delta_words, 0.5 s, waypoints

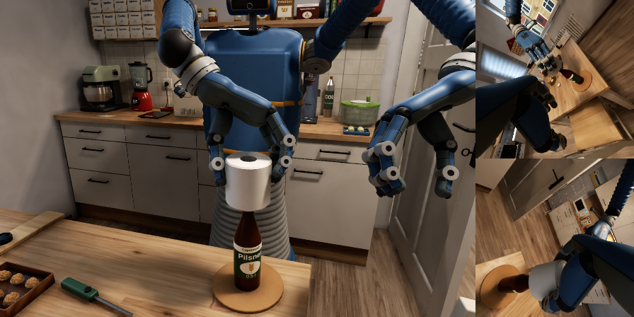R 27 240 602, 8 89 -45, 98 0 17, 91, tips 27 13 198, 37 130 200, 7 129 200, -22 124 194. L 341 231 523, -3 90 -44, 100 2 -2, 84, tips 26 -20 198, 37 -130 200, 7 -130 200, -22 -131 194. Camera 1293, 0 32 95, 100 0 0

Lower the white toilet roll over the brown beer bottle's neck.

R down 14 away 1 tipaway 0 close 15t500510500i500494500m500496499r500500500 L tipaway 0 open 1t500500500i500500500r500500500
